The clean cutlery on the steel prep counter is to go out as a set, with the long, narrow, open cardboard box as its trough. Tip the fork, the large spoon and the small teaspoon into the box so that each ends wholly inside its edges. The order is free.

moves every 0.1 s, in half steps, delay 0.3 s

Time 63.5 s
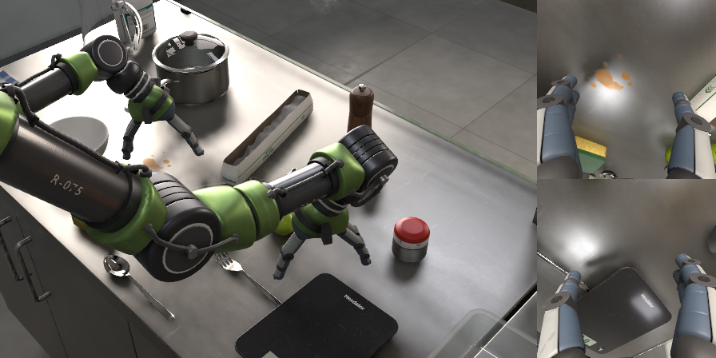C540 R512718452505600508598494520126t500425646i512574647m488574647e460642397 L436718533506600505599495490126t500575645i512426647m488426647e360654465

R498498498 L498498498
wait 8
R498496498502502498500 L498494500t500499500i500501500m500501500
R501478494508506489500 L499472496505506497500t500491500i500509500m500509500
R506454489513514480500 L497448494509516493500t500488500i500512500m500512500
R511428479520518470500 L496440483518538488500t500489500i500511500m500511500
R518410468525518465500 L493446477526558485500t500489500i500511500m500511500
R528396455525518463500 L492458469532572484500t500489500i500511500m500511500
R539390447523516461500 L493464465534578486500t500489500i500511500m500511500
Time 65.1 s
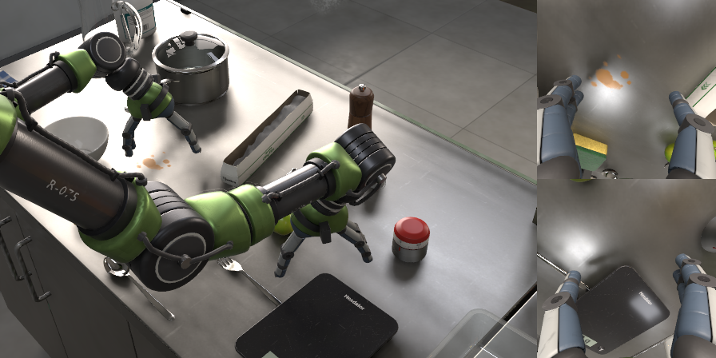C540 R513713451512599512598486515126t500425646i512574647m488574647e454647392 L436713532508599507599493485112t500566646i512436647m488436647e358655463

R551390436519514462500 L495470461536580491500t500489500i500511500m500511500
R560394429517514462500 L495474459537582495500t500489498i500511497m500511497
R567398424513514463500 L496478455538582499500t500489494i500511493m500511493
R569400423511512465500 L494478453540580501500t500488488i500512487m500512487
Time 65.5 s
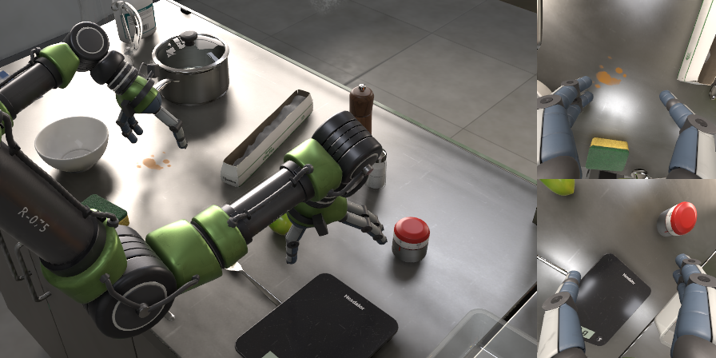C540 R519697444534591523594465502126t500425646i512574647m488574647e445653382 L435706528521596519584492446087t500553646i512448647m488448647e354657458

R569400423510512469500 L493480451540580505500t500488485i500512486m500512486
R567400422510512471500 L493482451541580508500t500489489i500511490m500511490
R567402422510514473500 L493484451541580510500t500489494i500511495m500511495
R565406426510514473500 L493486451541578512500t500490498i500510499m500510499
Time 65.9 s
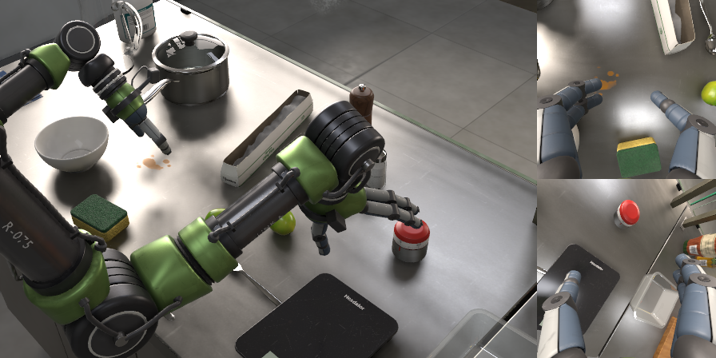C540 R530680432553580527584447492126t500425646i512574647m488574647e444654377 L434702521533590528551508414057t500538638i512464638m488464638e351657454

R559416435507512477500 L493486451543576514500t500495498i500503499m500503499
R548430446507510481500 L493486451543576514500t500497500i500502500m500502500
R529454466 L495484451542576516500t500496498i500503499m500503499
R513476482 L493484449542576518500t500490495i500508497m500508497
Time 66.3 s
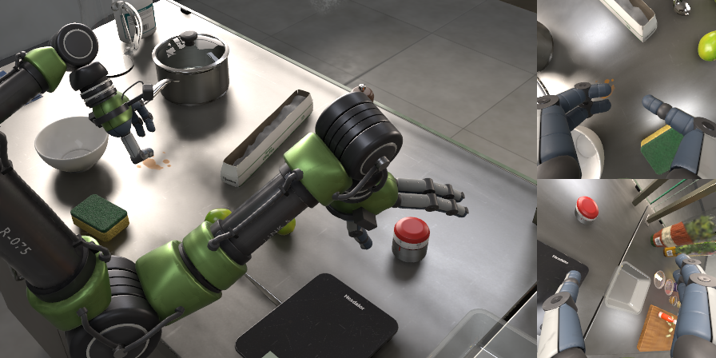C540 R542664420567570527574435483126t500425646i512574647m488574647e447654374 L434699513542585532508531405032t500525629i512476631m488476631e349658450

L493484451544576520500t500498500i500501500m500501500
L493484451544576520500t500495499i500504499m500504499
L493484451543576522500t500504504i500498502m500498502
L495484451543576522500t500503502
